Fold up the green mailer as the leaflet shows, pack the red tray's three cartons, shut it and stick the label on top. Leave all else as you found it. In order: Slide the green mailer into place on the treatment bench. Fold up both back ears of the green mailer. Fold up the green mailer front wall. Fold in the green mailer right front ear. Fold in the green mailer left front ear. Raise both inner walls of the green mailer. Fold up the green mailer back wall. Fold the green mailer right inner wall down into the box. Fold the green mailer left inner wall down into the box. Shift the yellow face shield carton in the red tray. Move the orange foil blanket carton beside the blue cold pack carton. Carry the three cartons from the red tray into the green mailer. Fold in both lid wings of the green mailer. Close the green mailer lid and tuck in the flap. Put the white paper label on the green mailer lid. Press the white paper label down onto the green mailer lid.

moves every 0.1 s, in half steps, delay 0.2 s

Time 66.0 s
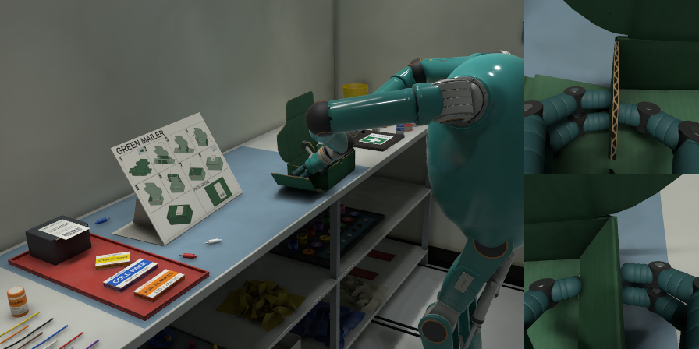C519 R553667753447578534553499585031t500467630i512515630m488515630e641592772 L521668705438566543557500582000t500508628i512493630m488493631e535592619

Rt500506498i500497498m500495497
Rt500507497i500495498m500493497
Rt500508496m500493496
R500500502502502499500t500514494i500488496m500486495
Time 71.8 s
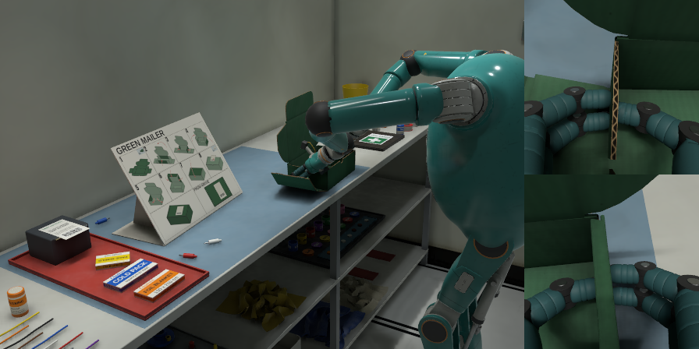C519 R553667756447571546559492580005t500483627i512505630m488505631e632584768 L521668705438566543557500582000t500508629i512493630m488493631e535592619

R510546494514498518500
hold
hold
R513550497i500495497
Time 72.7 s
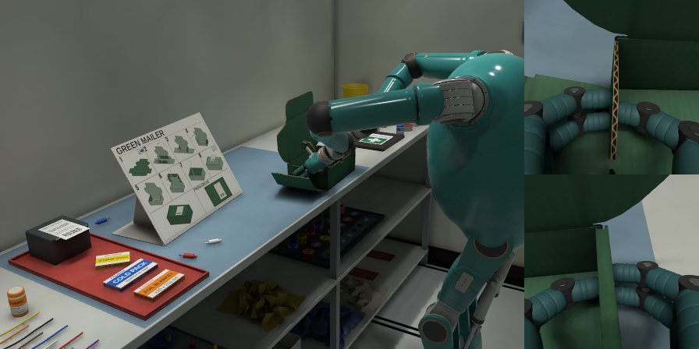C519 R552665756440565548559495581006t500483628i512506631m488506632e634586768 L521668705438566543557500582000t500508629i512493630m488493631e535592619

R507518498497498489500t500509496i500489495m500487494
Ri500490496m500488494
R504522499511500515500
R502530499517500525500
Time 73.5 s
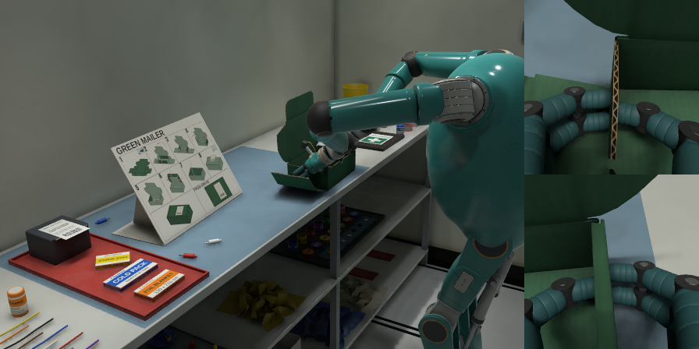C519 R553666755442567546559495581004t500483629i512504632m488504632e634584768 L521668705438566543557500582000t500508629i512493630m488493631e535592619

hold
hold
R511538498511512497500
R511528498507516481500
R507518498507516479500
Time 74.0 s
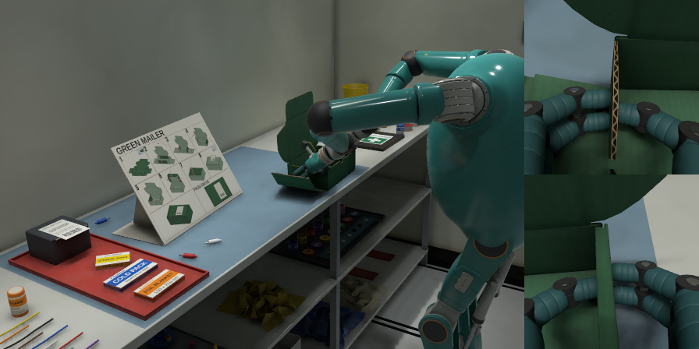C519 R552665755439565546557495582003t500485628i512506632m488506633e633583768 L522668705438566543557500582000t500508629i512493630m488493631e535592619

R505510497505510481500
R505508497501508486500
R503506497500504492500
R503506497501502494500
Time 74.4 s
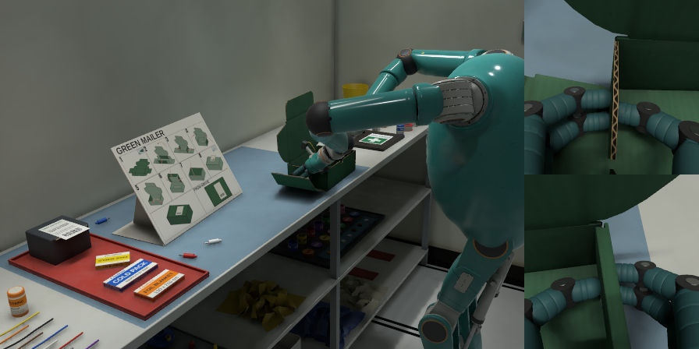C519 R553666755457574551563484576004t500483628i512505631m488505633e628581764 L522668705438566543557500582000t500508629i512493630m488493631e535592619

hold
hold
hold
hold
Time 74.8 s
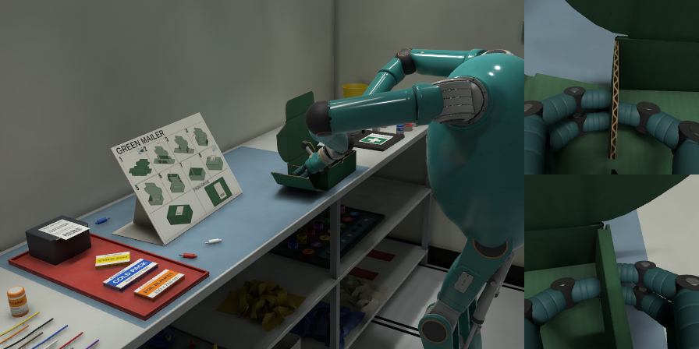C519 R554666755461575552564482575004t500483629i512505632m488505633e627581763 L522668705438566543557500582000t500508629i512493630m488493631e535592619

R500508500
R500512500
R500514498
Rm500488491
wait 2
R500518500497490503500t500508496
R500524500496482507500t500507497i500492495m500489492
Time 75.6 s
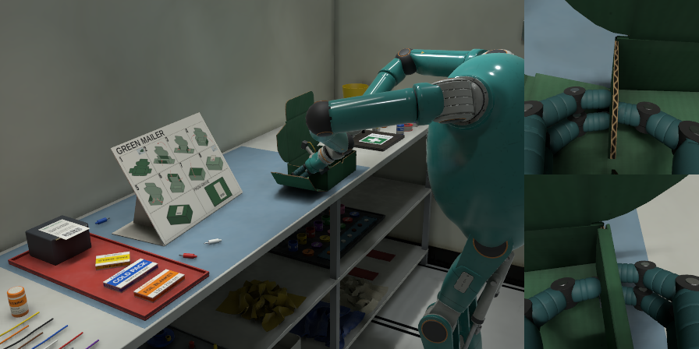C519 R554666755460575553564482574004t500483628i512505632m488505633e627581762 L522668705438566543557500582000t500508629i512493630m488493631e535592619

R502526500497482505500t500505498i500493496m500490493
R502526499498488501500t500505499i500493497m500492495
R502524499498494500500t500505499m500493496
Rt500504499i500494498
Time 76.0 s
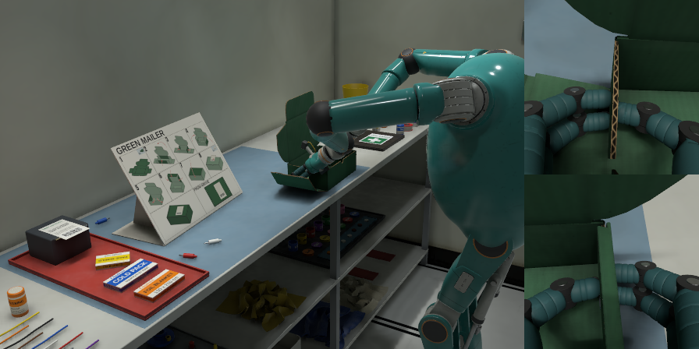C519 R553666755451573547558487581004t500483628i512505630m488504632e630581766 L522668705438566543557500582000t500508629i512493630m488493631e535592619

Rm500494497
Rt500504499
hold
Ri500495498
R500520498502498500500
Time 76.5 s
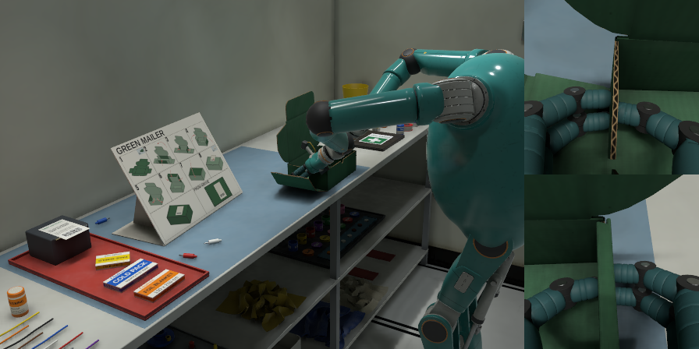C519 R554667755450574545556488582004t500482628i512505631m488503631e631582767 L522668705438566543557500582000t500508629i512493630m488493631e535592619

R500526498510500511500
R502532499516502518500
R502540499518500521500
R505546497519500523500t500504499e489556487
R507550498519502523500m500494497
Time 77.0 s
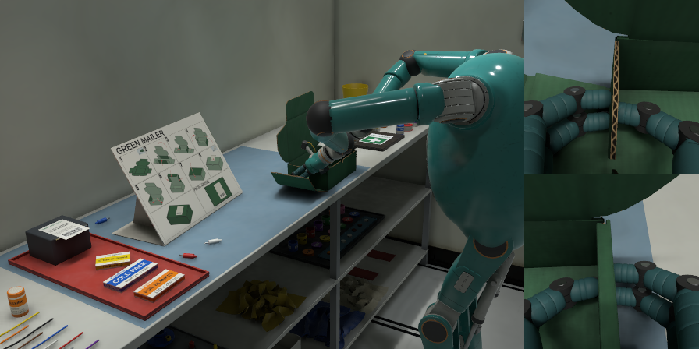C519 R553667756446569548557488581005t500482629i512505631m488503631e631583766 L522668705438566543557500582000t500508629i512493630m488493631e535592620

R498506501499502496500 L496502501500500500500
hold
R497504505510502509500
R500504500 L498504501
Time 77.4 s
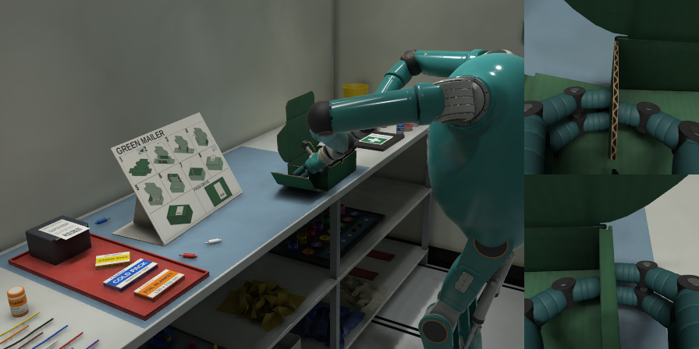C519 R553666755447572545556490582004t500484629i512506632m488505632e632581767 L522668705439567543557500582000t500508629i512493630m488493631e535592619

hold
hold
hold
L500516500499500498500
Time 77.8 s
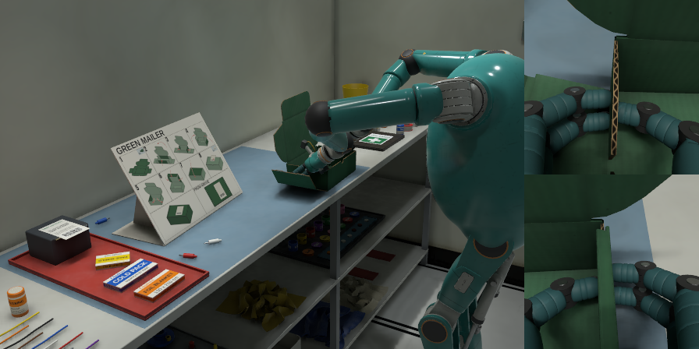C519 R553666756445569548557489581004t500483629i512505631m488504632e631582767 L521667705438566543557500582000t500508629i512493630m488493631e535592619

L500524500497500495500
Ri500496498m500495497 L500528500
Rt500502499m500496498 L500530500
hold
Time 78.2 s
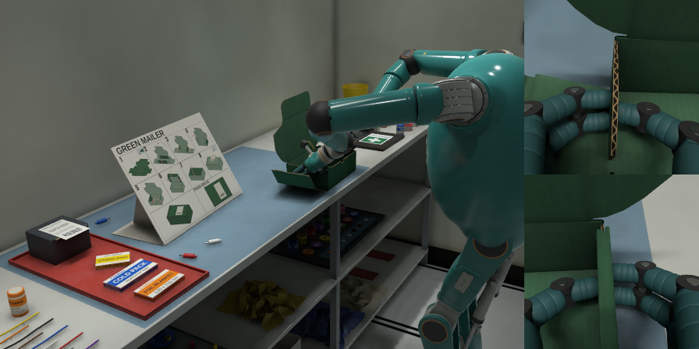C519 R553666756445568548557489581005t500483629i512505632m488504632e631582767 L521668705439566543557500582000t500508628i512493630m488493631e535592619

Rt500503498m500495497 L498528500
Rt500504498
L498526500499500498500
L498526500
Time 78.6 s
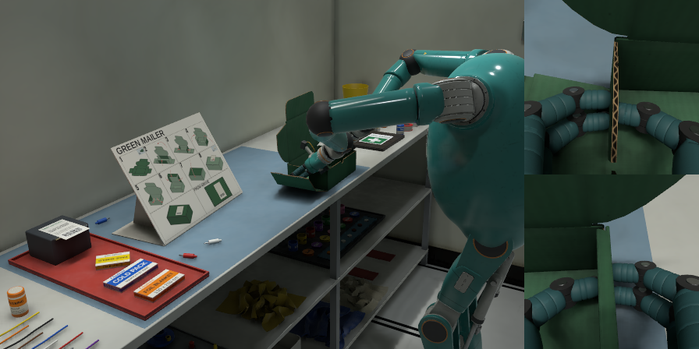C519 R553666756445568548557489581005t500482629i512505632m488504632e631582767 L521668705439567543557500582000t500508628i512492629m488493631e535592619

hold
hold
L498524500495500495500
L498524500494500492500
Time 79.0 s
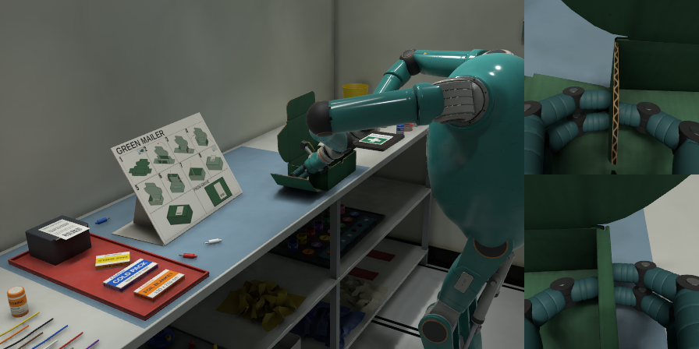C519 R553666756445568548557489581005t500483629i512505632m488504632e631582767 L521668705440567543557499582000t500508628i512492629m488493631e535592619

L498522500496500493500
hold
L498520501497502497500
hold
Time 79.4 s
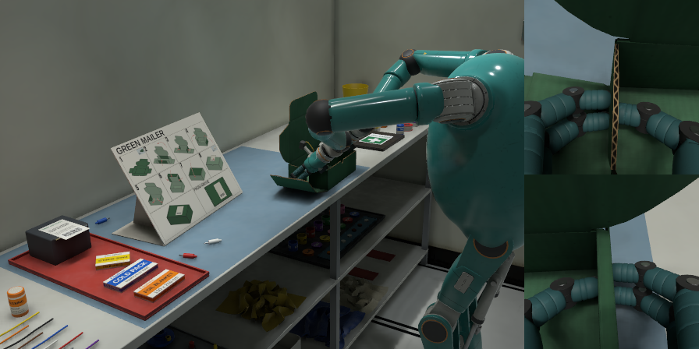C519 R553666756445568548557489581005t500483629i512505632m488504632e631582767 L522669705442570541557499582000t500508628i512492629m488493631e535591620

hold
L498516501
L498514500
L498512501
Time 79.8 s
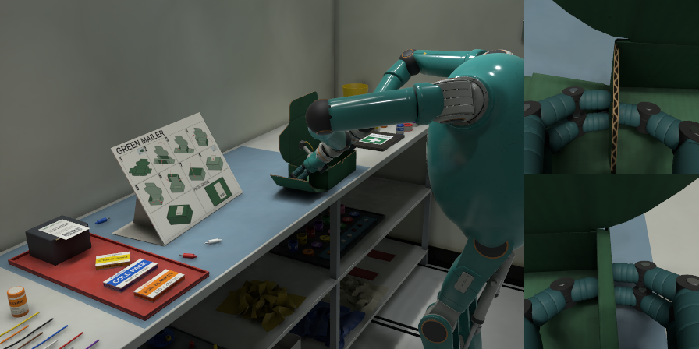C519 R553666756445568548557489581005t500483629i512505632m488504632e631582767 L522669705442571541557499582000t500508628i512492629m488493631e535591620

hold
L498514501499500498500
hold
hold
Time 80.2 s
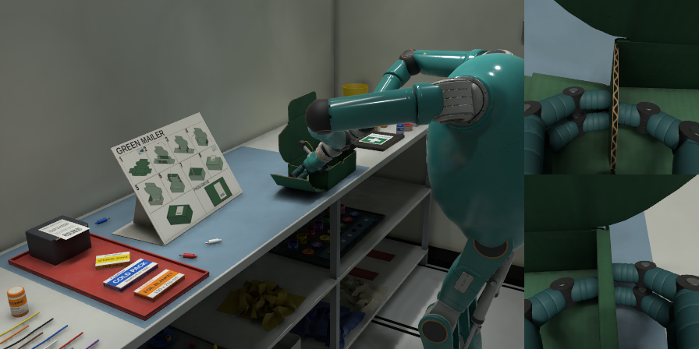C519 R553666756445568548557489581005t500483629i512505632m488504632e631582767 L522669705442571541557500582000t500508628i512492629m488493631e535591620

R500514502508500508500t500505498i500495498m500494497
R500520502515500516500i500495497m500493496
R501528502515500516500
R501532502515500516500i500493496
R503536503515500516500
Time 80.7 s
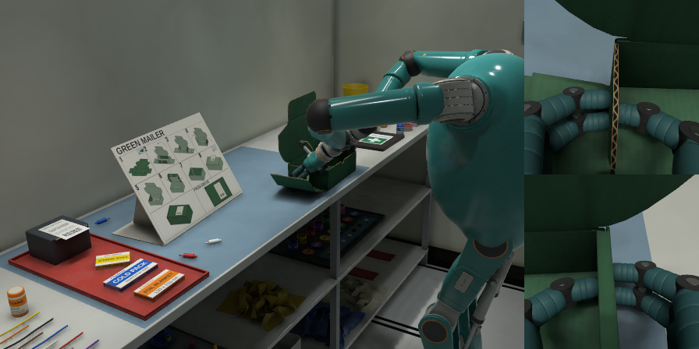C519 R552666756443564550558488581005t500483629i512505632m488504632e631584766 L522669705443571541557499582000t500508628i512492629m488493631e535591620

R503536503515500516500e491542487
R503538503e491540487
R503538503515500516500e493542488
hold
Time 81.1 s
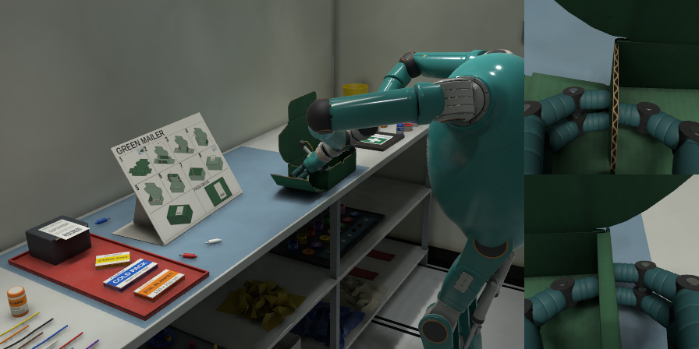C519 R552665756441562552558488581004t500483629i512505632m488504632e631584766 L522669705442571541557500582000t500508628i512492629m488493631e535591620

hold
R505534503512502511500t500506497i500491495m500491495 L498510501
R505530503509502506500t500511494i500487492m500487492 L498506501
R505524503509502506500t500515491i500484489m500483489 L498504501
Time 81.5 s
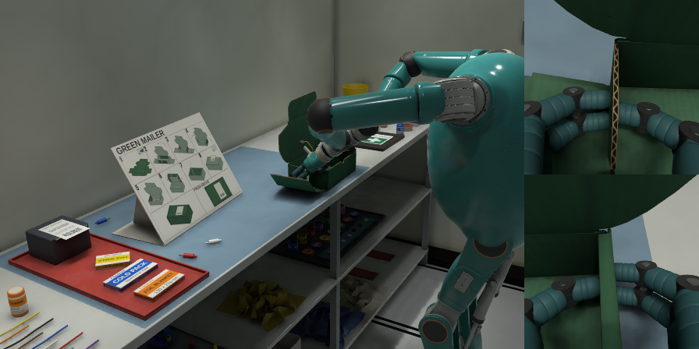C519 R552665756441562551558488581004t500483629i512506632m488505632e631584766 L522669705442571541557500582000t500508628i512492629m488493631e535591620

R503520503509500506500 L498502501t500489493i500511495m500511493
R503518503507500506500t500515490 Lt500496498i500504499m500504498
Lt500501500i500499500m500499500
Lt500502500i500498500m500498500
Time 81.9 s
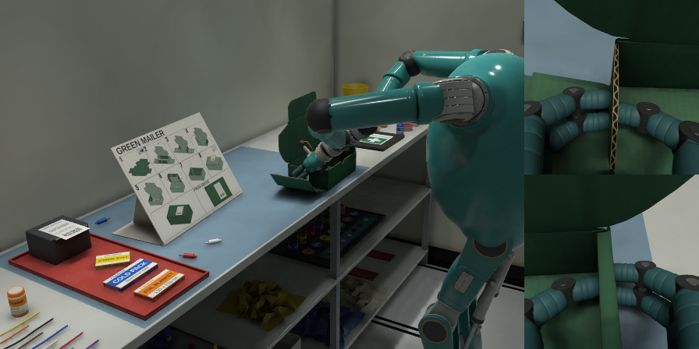C519 R552666756443565551558488581004t500484629i512505632m488504632e631583766 L522669705443571540557499582000t500508628i512493629m488493631e535590620

Lt500503500i500496500m500497500
Lt500504500i500496500m500496499
Lt500509501i500492501m500490499
Lt500507501i500494501m500489499
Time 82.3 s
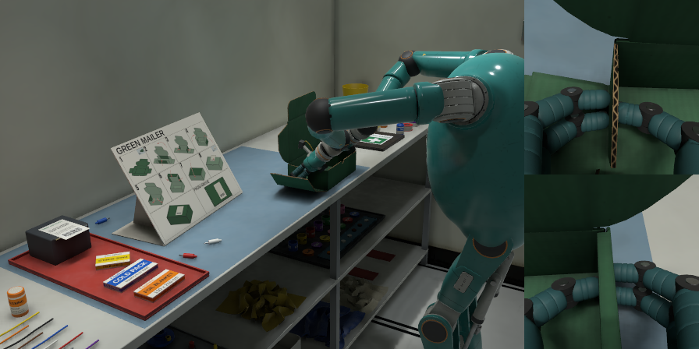C519 R552666756442564551558489581004t500483629i512505632m488504632e631583766 L521668705443572540557499582002t500510628i512490629m488491632e535590620

hold
Lm500494500
L502500499t500503500i500496500m500494499
L511478488500494502500t500504500m500493499
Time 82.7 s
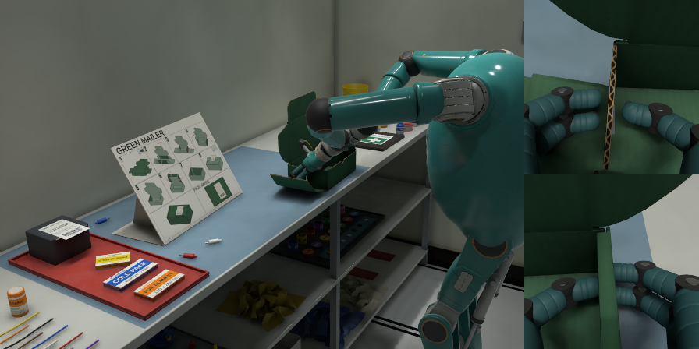C519 R552666756442564551558488581004t500483629i512505632m488504632e631583766 L521668705443572540557500582018t500518629i512484630m488482630e535590620

L521452480500490502500t500504500i500496500m500494500e495470497
L525438481497492497500t500504500i500496500m500499501e496454493
L524438485494498490500m500502501e497448489
L519436490491500487500
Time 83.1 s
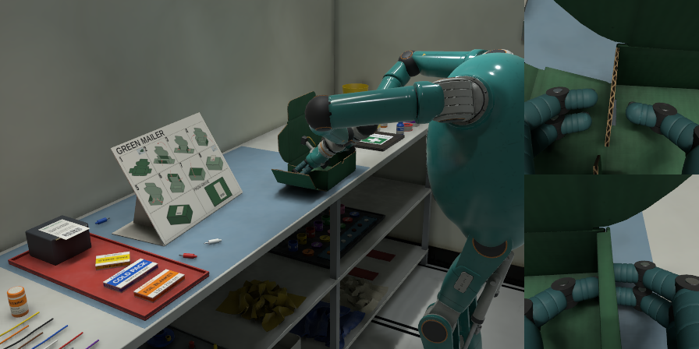C519 R552666756442564551558488581004t500483629i512505632m488504632e631583766 L524663703441571538554500584027t500521629i512480630m488475629e534587619

L513444489490502483500t500498500i500502500m500503500
L490446481498514483500i500501500m500501500
L472454471507526481500t500494498i500504499m500503499
L460464461513532482500t500499500i500501500m500501500
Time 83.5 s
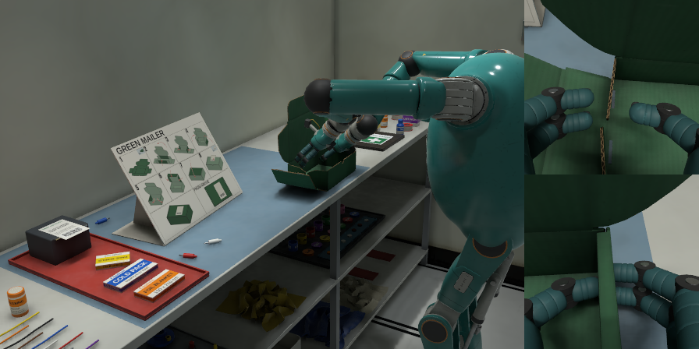C519 R552666756442564551558489581004t500483629i512505632m488504632e631583766 L528649700447578534554500584029t500523629i512478630m488477630e534575616

L459474459516534483500t500497499i500504499m500504499
L459480459516536483500t500502502i500500501m500502501e521466406
L463482466514532485500t500499500i500502500m500502500e520466435
L476486482510518492500t500502501i500499501m500500501e512482466
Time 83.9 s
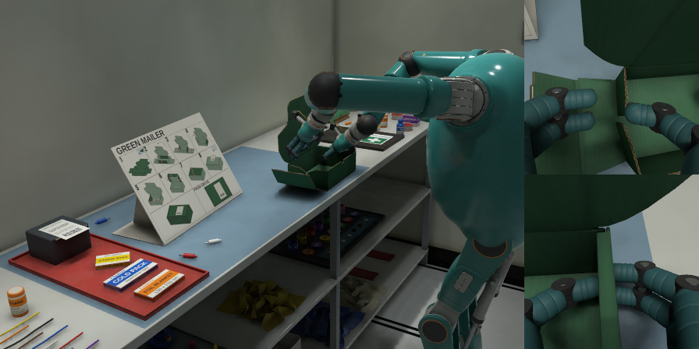C519 R552666756442564551558488581004t500483629i512505632m488504632e631583766 L522640692467580550570485570023t500520628i512480630m488479630e535568593

hold
hold
hold
L500504502
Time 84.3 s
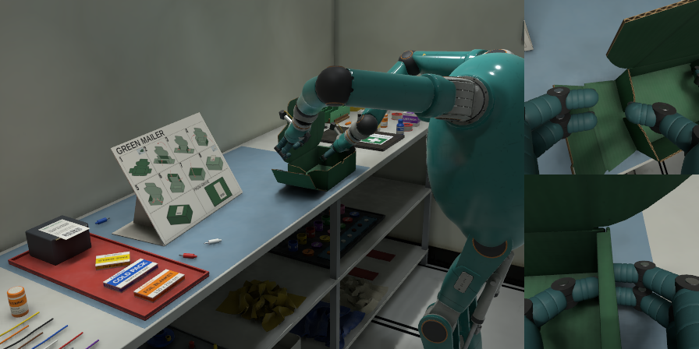C519 R552666756442564551558489581004t500483629i512505632m488504632e631583766 L517637688480578560578476558023t500521629i512481630m488480631e538563584

hold
L499504504
L499506504
hold
hold
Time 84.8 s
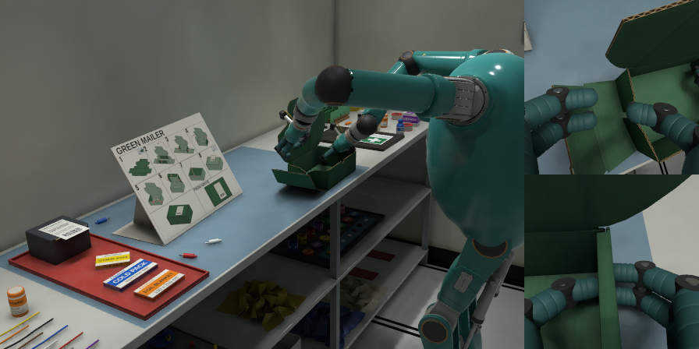C519 R552666756442564551558489581004t500483629i512505632m488504632e631583766 L517638688480578559578476558024t500521629i512480631m488480631e538564585

hold
L486506482503512503500e506494485
L474512465507524506500
L467512457509528506500
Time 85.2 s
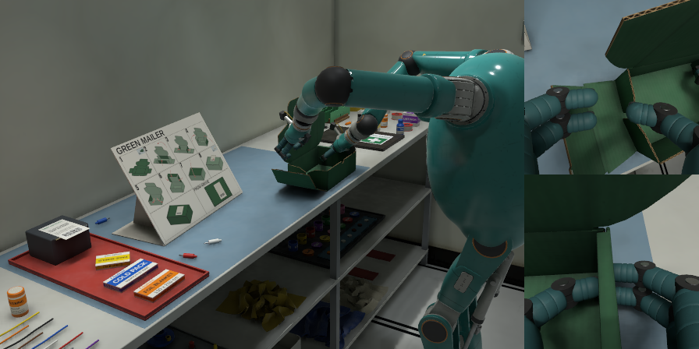C519 R552666756442564551558489581004t500483629i512505632m488504632e631583766 L517638688481578560579476557024t500521629i512480631m488480631e538564585

L465512457509528506500e511532455
L465514458508528508500e512548451
L465526457508530508500e510562457
L466542455509532506500t500501500i500499500m500499500e508574467
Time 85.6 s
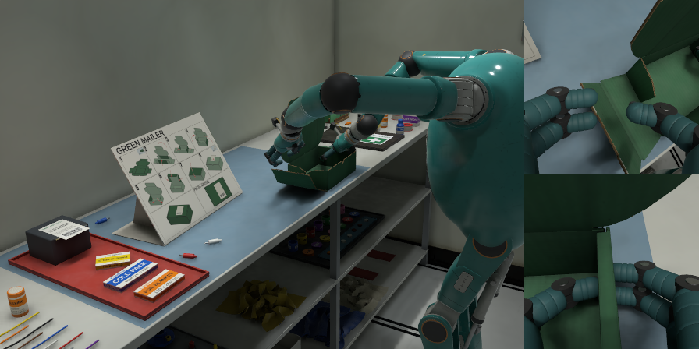C519 R552666756442564551558489581004t500483629i512505632m488504632e631583766 L510641678490573568589477539024t500521629i512480631m488480631e540566577

L475568467507524506500e501572486
L489594487t500501500i500498500e497566505
L503580511502500499500t500502500i500497500m500498500e493548519
L513546530501494496500i500498500m500499500
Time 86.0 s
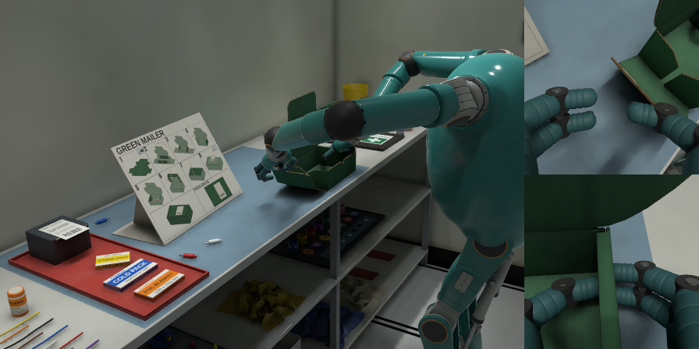C519 R552666756442564551558489581004t500483629i512505632m488504632e631583766 L505652670500569572596479520025t500522629i512480631m488479631e542581570

L524518547497482487500t500506500i500494500m500494500
L534500564497470477500t500501500i500499500m500499500
L531482559499460471500t500508501i500492500m500492500
L524472545499456469500t500506500i500494500
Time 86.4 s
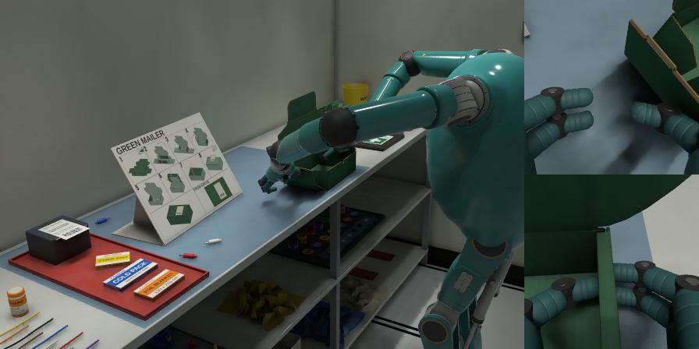C519 R552666756442564551558488581004t500483629i512505632m488504632e631583766 L508661678498569572592473529033t500525629i512475631m488476631e540586576

L519468540499458471500t500506500
L529472550499474479500t500504500
L540480565t500504502i500498500m500498500
L547494575t500505502i500497502m500497502e511406649
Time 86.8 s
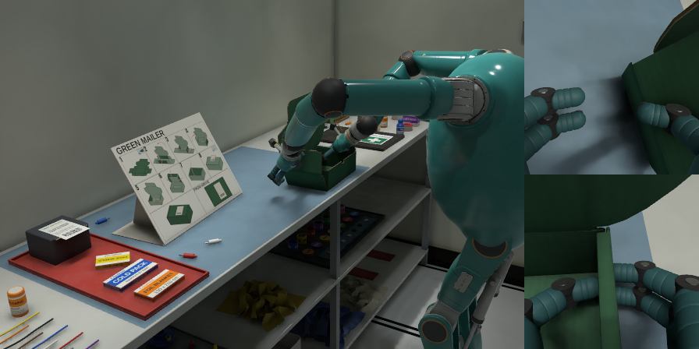C519 R552666756442564551558488581004t500483629i512505632m488504632e631583766 L514654688491570571572456553045t500531629i512470631m488470631e536571588

L547504575t500505502m500497502e522430647
L533512551500500500500i500498502e518470595
L520512528t500503502i500500499m500500499e508496543
L511516507504500501500t500501501e500506516
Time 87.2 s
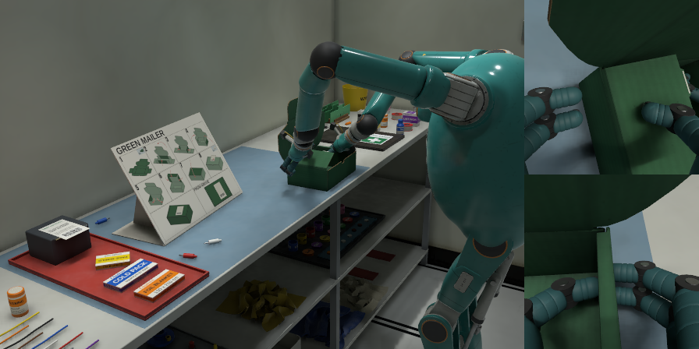C519 R552666756442564551558489581004t500483629i512505632m488504632e631583766 L523653703491570571571454554051t500535631i512467633m488467633e538553615

L506516499503500505500t500500501i500500499e502502517
L501518504495494511500t500499500e516486551
L497520514489486518500e526480572
L494524515485482521500t500490498i500505499m500505499e526488572
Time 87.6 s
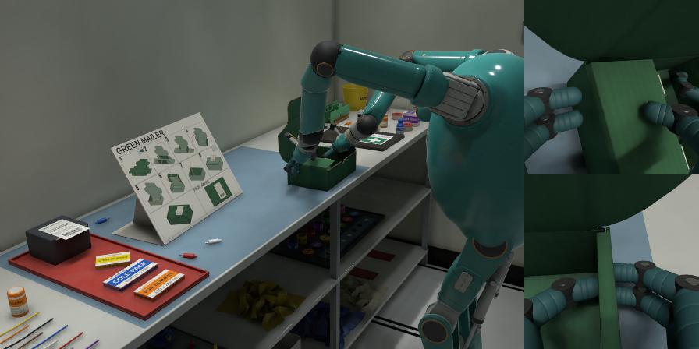C519 R552666756442564551558489581004t500483629i512505632m488504632e631583766 L525655705489568572571455553053t500537632i512467632m488467632e539553622

L492524508479480520500t500498500e528492564
L489522503477478519500e531492565
L488522499475476519500t500502500i500505499m500505499e533496566
L489528495473474518500i500512500m500512500e533506566
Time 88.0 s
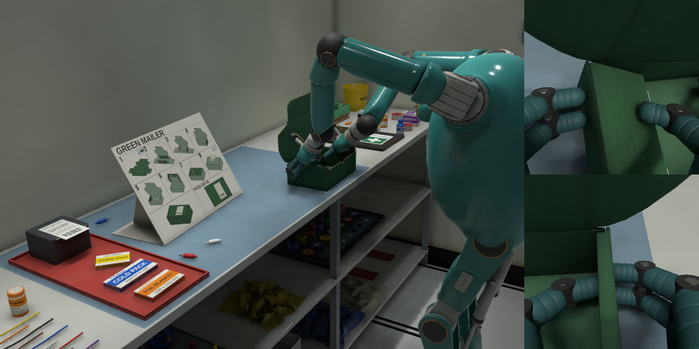C519 R552666756443564551558489580004t500483629i512505632m488504632e631583766 L524659707470574561569473567045t500533631i512471631m488471631e544550636

L492526498478476515500i500512500m500512500e534510562
L497526497481480512500t500498499i500505500m500505500e530514555
L501526496484484508500t500494498i500497499m500497499e524516545
L502518499490490506500i500497499m500497499e517512531
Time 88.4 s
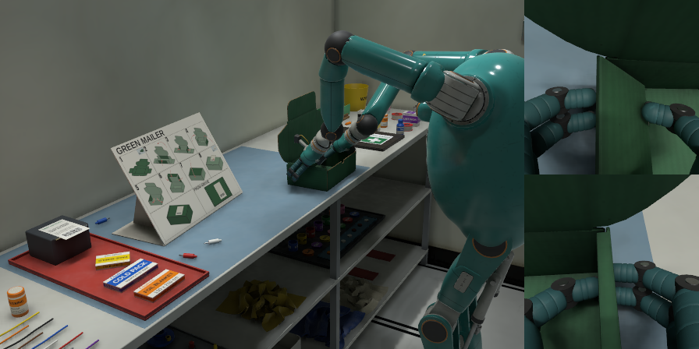C519 R552666756442564551558489580004t500483629i512505632m488504632e631583765 L521664706451577541558494581037t500535631i512481631m488481631e551550649

L498508500t500492498i500501499m500501499e509506515
L498504500498498501500e503502503
Lt500493498i500505499m500505499e500502500
L496502499500500500500t500493498i500505499m500505499
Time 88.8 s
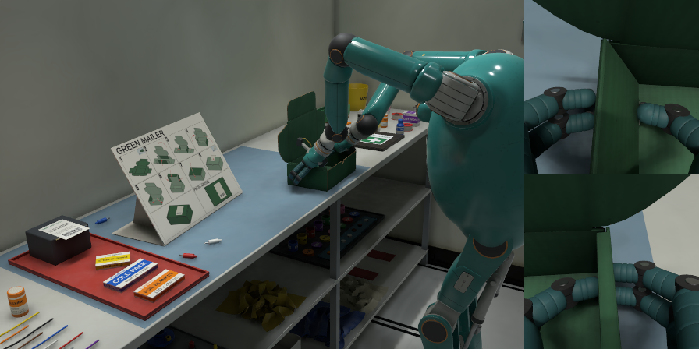C519 R552666756442564551558489581004t500483629i512505632m488504632e631583766 L521667705446578533553501585033t500530629i512480630m488480630e555553656

Lt500492498i500505499m500505499
Lt500492498m500505499
R500502502500500500500 L500502502t500491497i500505499m500505499
L500502502t500490497i500505499m500506499
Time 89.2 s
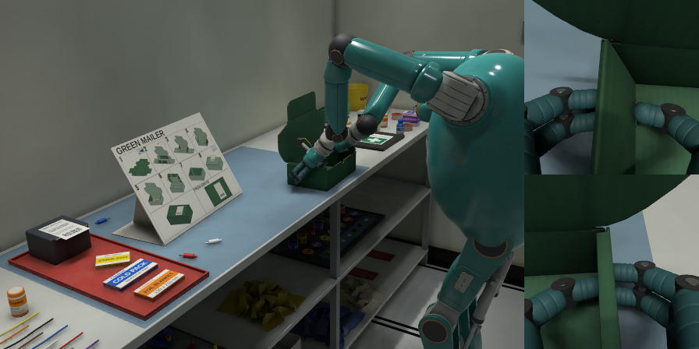C519 R552666756442564551558489580004t500483629i512505632m488504632e631583766 L521667705446578533553501585026t500527629i512483629m488483629e555553656

R498502501 Lt500490496i500506498m500507498
Lt500490496i500507498m500508498
Lt500490496i500508498m500509497
R500502500 Lt500490495i500508497
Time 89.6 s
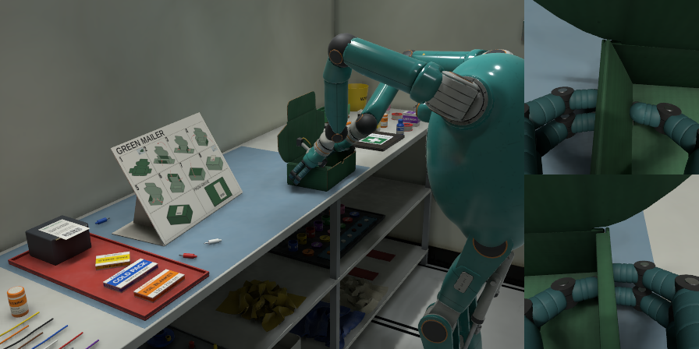C519 R552666756443565550558489581003t500483629i512504631m488504632e631583766 L521667705446578533553501585023t500524630i512484630m488484630e555553656

hold
Lt500490495i500508496m500509496
hold
R500508500 Lt500490495i500509496m500510496
